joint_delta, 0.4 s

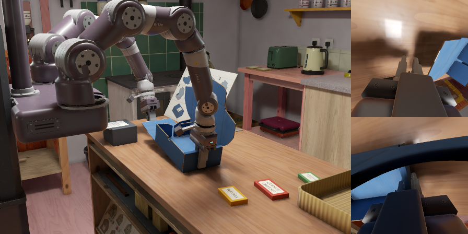R joints -4 51 33 79 37 20 -30, 466 -117 28, 2 21 -98, -4 -98 -21, 13. L joints 24 58 30 59 28 47 -49, 487 294 45, -2 -39 -92, -5 -92 39, 18. Torso joints 844. Base. Camera -184 -1110 516, 47 84 -26, 87 -49 -1

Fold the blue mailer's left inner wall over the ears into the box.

R468529435539353478671496 L480513518498547482475500 B500500500
